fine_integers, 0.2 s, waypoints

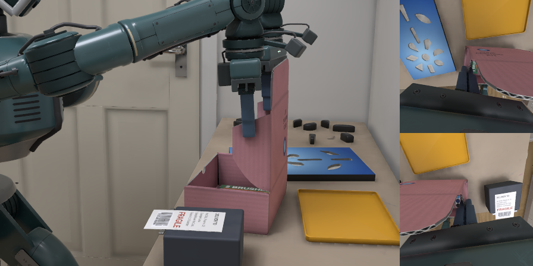R 588 -96 187, 7 1 -100, 25 -97 1, 2. L 577 127 188, 7 0 -100, -13 -99 -1, 2. Base. Camera 810 -1018 411, -31 92 -24, 95 32 0
58815,-9572,18667,-31118,-3955,-1133,226,57688,12679,18821,-31288,2045,-1088,195,0,0,0

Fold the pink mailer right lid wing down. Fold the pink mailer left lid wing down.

58454,-8674,18512,-31223,-1767,-1949,350,57330,11828,18561,-31352,-168,-1732,337,1,7,2
